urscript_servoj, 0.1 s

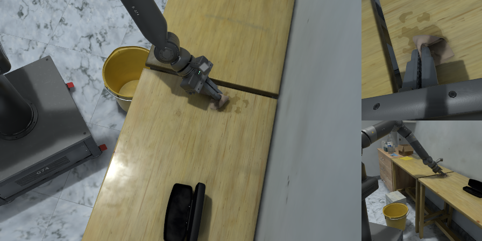R joints 13 65 -31 91 3 -15 -145, 653 -491 709, 44 -63 -64, -82 -57 0, 3. Camera 271 -885 1700, 22 34 -91, 86 -50 2
servoj([0.2245, 1.1336, -0.5467, 1.5842, 0.0585, -0.2595, -2.5264])
rq_move(247)

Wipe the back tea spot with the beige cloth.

servoj([0.2309, 1.1427, -0.5476, 1.5705, 0.0535, -0.2672, -2.5247])
rq_move(255)
